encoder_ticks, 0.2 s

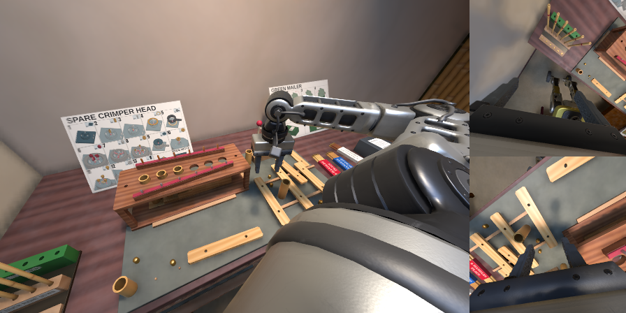R joints 116 102 -118 129 -95 91 -111, 279 -398 161, 0 0 -100, 66 75 1, 54. L joints -14 136 38 95 136 -99 30, 371 291 454, 0 0 -100, 0 -100 0, 110. Torso joints 479. Base. Head -46 40. Camera 99 -61 521, 53 -55 -64, -72 -70 0
3372,3207,703,3513,963,3086,789,54,1886,3592,2476,3130,3596,923,2391,110,479,0,0,2048,1527,2505

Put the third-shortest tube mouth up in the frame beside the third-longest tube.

3346,3330,723,3519,917,3099,775,54,1886,3593,2476,3127,3596,921,2390,110,478,0,0,2048,1528,2504
